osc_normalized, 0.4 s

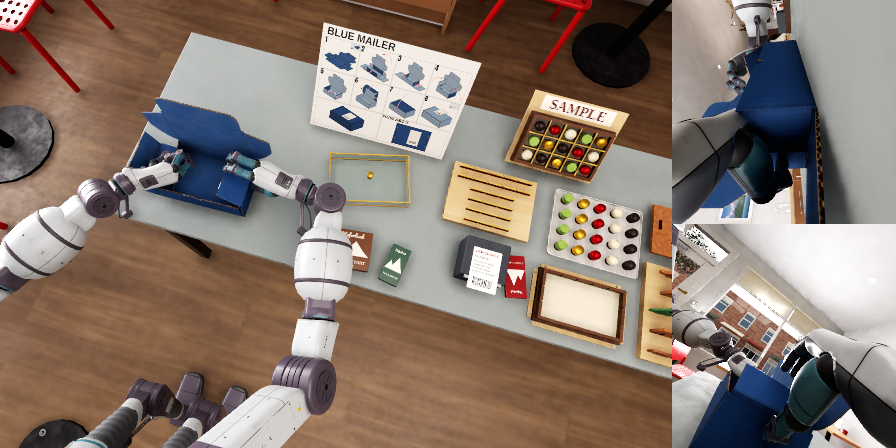R 736 -64 917, 11 84 -53, 6 53 85, 85, tips 21 -5 153, 30 101 155, 6 100 154. L 778 156 845, 91 4 -40, -16 95 -27, 0, tips 25 -50 133, 31 -68 136, 8 -56 78. Base. Camera 377 -411 1936, 29 6 -96, 29 -96 2

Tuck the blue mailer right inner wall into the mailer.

[0.001, -0.020, -0.028, 0.000, 0.000, 0.000, -0.26, -0.001, 0.032, 0.005, 0.000, -0.024, -0.003, 0.000, -0.008, -0.003, 0.000, 0.000, 0.000, 0.000, 0.000, 0.000, 1.00, 0.000, 0.000, 0.000, 0.000, 0.000, 0.000, 0.000, 0.000, 0.000, 0.000, 0.000, 0.000]
